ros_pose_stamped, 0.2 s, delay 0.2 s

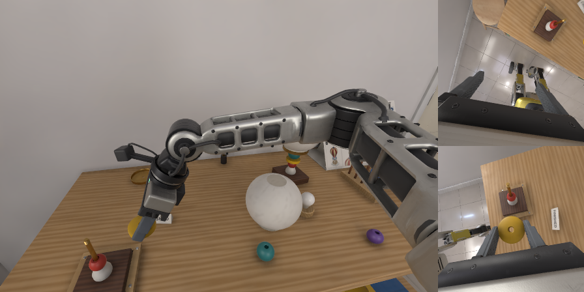R 437 -17 193, 12 49 -86, 96 -26 -1, 52. L 284 259 359, 0 0 -100, 0 -100 0, 110. Base. Camera 122 -40 521, 79 -39 -48, -44 -90 0
right_pose: {position: {x: 0.4369, y: -0.0173, z: 0.1929}, orientation: {x: -0.768, y: -0.584, z: -0.204, w: 0.162}}
right_gripper: {position: 0.0520}
left_pose: {position: {x: 0.2839, y: 0.2594, z: 0.3590}, orientation: {x: -1.000, y: -0.001, z: 0.000, w: 0.000}}
left_gripper: {position: 0.1100}
base: {forward: 0.0000, left: 0.0000, turn_left: 0.000}

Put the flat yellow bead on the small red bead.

right_pose: {position: {x: 0.4715, y: 0.0744, z: 0.1910}, orientation: {x: -0.737, y: -0.623, z: -0.198, w: 0.171}}
right_gripper: {position: 0.0420}
left_pose: {position: {x: 0.2837, y: 0.2595, z: 0.3584}, orientation: {x: -1.000, y: -0.001, z: 0.000, w: -0.001}}
